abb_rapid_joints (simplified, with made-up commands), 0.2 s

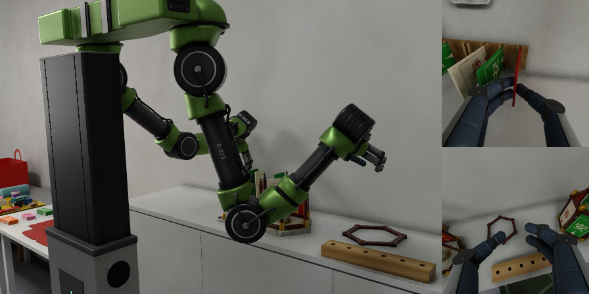R joints 50 9 129 70 -107 69, 501 -453 286, 81 -12 -58, -15 -99 0, 32, tips 0 -25 145, 12 24 147, -12 24 147. L joints -4 44 62 -39 -94 -88, 765 235 149, 24 -3 -97, 2 100 -2, 0, tips 0 8 145, 12 -8 147, -12 -8 147. Torso joints 811. Base. Camera -615 -943 509, 72 68 -14, 69 -73 -3
T_ROB_R: MoveAbsJ [50.5,9.1,128.6,70.2,-107.5,69.4], v10, fine, tool0;
T_ROB_R: g_MoveTo 31.7;
T_ROB_R: Set_thumb [0.0,-24.7,145.5];
T_ROB_R: Set_index [11.5,24.0,146.6];
T_ROB_R: Set_middle [-11.5,24.1,146.7];
T_ROB_L: MoveAbsJ [-4.5,44.0,62.3,-39.5,-93.9,-88.3], v10, fine, tool0;
T_ROB_L: g_MoveTo 0.0;
T_ROB_L: Set_thumb [0.0,7.6,144.9];
T_ROB_L: Set_index [11.5,-7.9,146.5];
T_ROB_L: Set_middle [-11.5,-7.9,146.5];
Set_torso [810.7];
Set_base [0.0,0.0,0.0];

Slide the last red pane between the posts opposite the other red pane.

T_ROB_R: g_MoveTo 31.9;
T_ROB_R: Set_thumb [0.0,-24.2,145.4];
T_ROB_R: Set_index [11.5,24.1,146.5];
T_ROB_R: Set_middle [-11.5,24.3,146.6];
T_ROB_L: MoveAbsJ [-4.5,44.6,63.5,-39.6,-95.2,-89.4], v40, fine, tool0;
T_ROB_L: Set_thumb [0.0,-8.0,136.8];
T_ROB_L: Set_index [11.5,4.5,140.8];
T_ROB_L: Set_middle [-11.5,4.5,140.8];
